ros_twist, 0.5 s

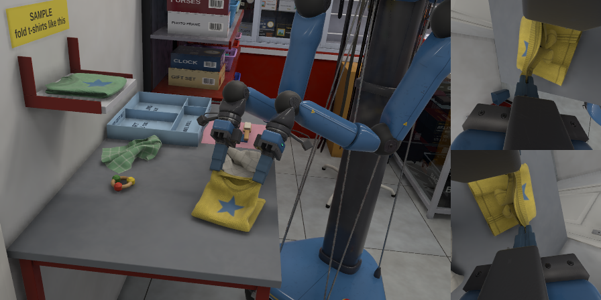R 570 -146 923, 58 27 -77, 73 24 64, 3. L 529 -27 922, 63 14 -76, -73 -24 -64, 4. Base. Camera 1291 507 1443, -68 -59 -43, -68 73 7

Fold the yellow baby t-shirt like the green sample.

right_twist: {linear: {x: -0.009, y: -0.003, z: -0.016}, angular: {x: 0.00, y: -0.02, z: 0.00}}
right_gripper: {position: 0.001}
left_twist: {linear: {x: -0.009, y: -0.003, z: -0.017}, angular: {x: 0.00, y: 0.00, z: 0.00}}
left_gripper: {position: 0.001}
cmd_vel: {linear: {x: 0.000, y: 0.000}, angular: {z: 0.000}}
